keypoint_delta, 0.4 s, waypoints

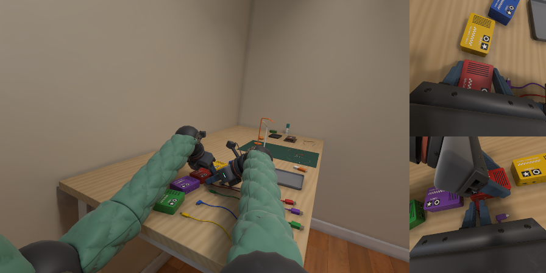R 51 339 741, -65 61 47, 59 0 81, 10. L 39 338 822, 39 75 53, 81 -1 -59, 63. Camera 360, 2 23 97, 100 -9 0

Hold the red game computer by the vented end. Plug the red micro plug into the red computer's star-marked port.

R492499506506501507495501491 L500500500492500506508500494
